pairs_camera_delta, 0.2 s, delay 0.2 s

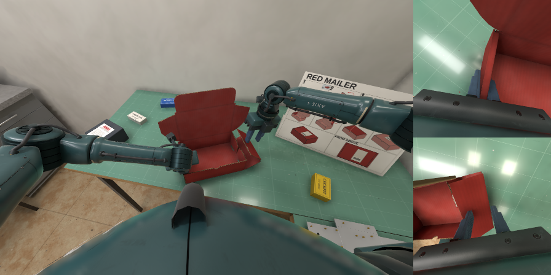R 187 5 606, -13 69 72, 96 -10 27, 38. L -99 99 615, -13 19 97, 97 -19 17, 9. Base. Head -5 49. Camera 551, 0 -66 -75

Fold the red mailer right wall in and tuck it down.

R: position x=-37 y=+15 z=+2 rotation rx=-2.3 ry=-6.3 rz=+5.7 grip=+42 | L: position x=+1 y=+3 z=+4 rotation rx=+1.0 ry=-0.4 rz=-0.3 grip=-5 | base forward=+0 left=+0 turn_left=+0.0 | head pan=+0.1 tilt=+0.0
